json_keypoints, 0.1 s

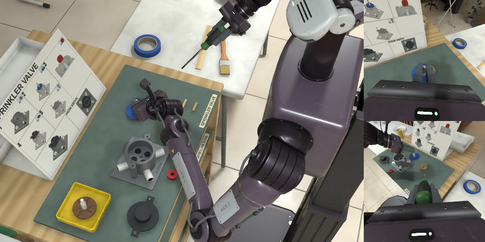R 384 -339 272, 54 55 -64, 71 -70 -1, 29. L 553 -72 170, 70 -39 -60, -49 -87 0, 9. Base. Camera 91 801 1434, 19 -55 -81, -94 -35 1
{"right": {"points": [319.7, -405.2, 348.6, 366.5, -322.2, 271.7, 401.4, -356.5, 271.4]}, "left": {"points": [469.2, -24.7, 242.0, 545.9, -84.4, 170.0, 560.0, -59.5, 170.2]}, "base": [0.0, 0.0, 0.000]}

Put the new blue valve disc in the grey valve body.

{"right": {"points": [319.6, -405.2, 348.8, 376.7, -332.2, 271.8, 391.1, -346.5, 271.7]}, "left": {"points": [446.3, 21.3, 253.8, 525.1, -34.6, 181.8, 534.9, -17.2, 181.9]}, "base": [-0.1, -0.1, 0.000]}
